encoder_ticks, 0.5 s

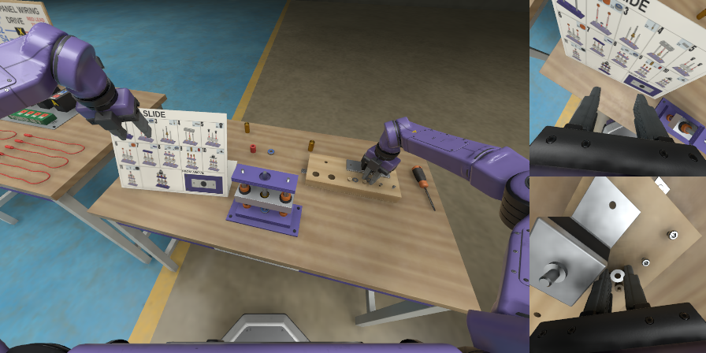R joints 103 45 52 64 88 82 44, 606 -391 56, 0 0 -100, -82 -58 0, 21. L joints 148 57 46 101 77 94 16, 546 331 314, 34 6 -94, 18 -98 0, 51. Torso joints 684. Base. Head 0 50. Camera 128 0 636, 64 0 -77, 0 -100 0
3222,2555,2641,2781,3054,2983,2547,21,3729,2695,2573,3193,2921,3117,2228,51,684,0,0,2048,2047,2616

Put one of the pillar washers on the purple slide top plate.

3329,2551,2642,2918,3023,3046,2639,19,3730,2695,2573,3193,2920,3117,2228,51,684,0,0,2048,2047,2616
